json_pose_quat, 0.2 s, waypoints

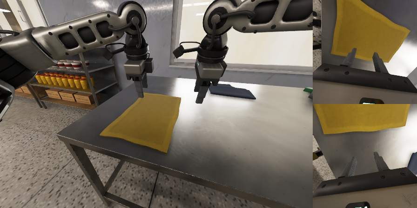R 483 -71 173, 25 0 -97, 97 0 25, 53. L 485 131 176, 25 1 -97, 97 0 25, 50. Base. Head 10 30. Camera 129 16 326, 85 15 -50, 17 -98 0
{"right": {"position": [0.483, -0.071, 0.173], "rotation": [0.089, 0.700, 0.703, 0.090], "gripper": 0.053}, "left": {"position": [0.485, 0.131, 0.176], "rotation": [0.088, 0.702, 0.701, 0.093], "gripper": 0.050}, "base": [0.000, 0.000, 0.000], "head": [0.175, 0.525]}

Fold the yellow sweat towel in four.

{"right": {"position": [0.507, -0.043, 0.156], "rotation": [0.064, 0.715, 0.692, 0.079]}, "left": {"position": [0.518, 0.161, 0.162], "rotation": [0.068, 0.715, 0.691, 0.076], "gripper": 0.053}}
